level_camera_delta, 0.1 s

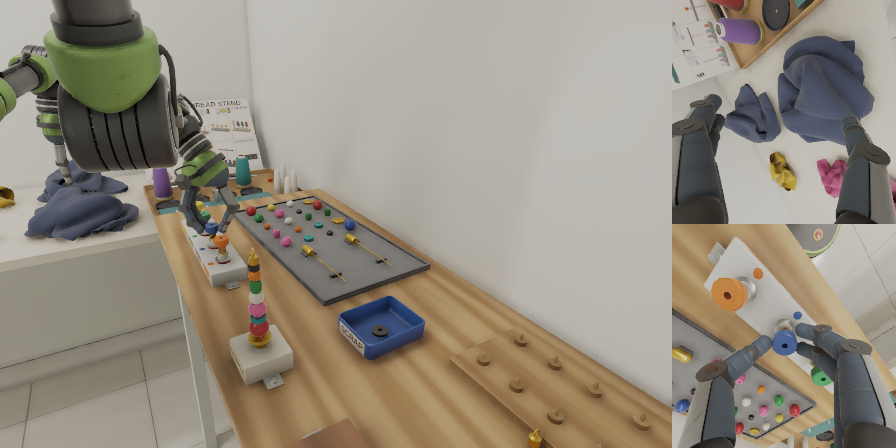R -249 339 761, 0 100 0, -99 0 17, 25, tips 0 -22 145, 12 20 146, -12 20 146. L -647 271 1029, -5 83 56, -10 55 -83, 126, tips 0 75 145, 12 -74 147, -12 -74 147. Base. Camera 419, 0 40 92, 100 -1 0

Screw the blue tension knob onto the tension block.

R500500500500481500500t500500500i500501500m500500500 L500500500 B500500500
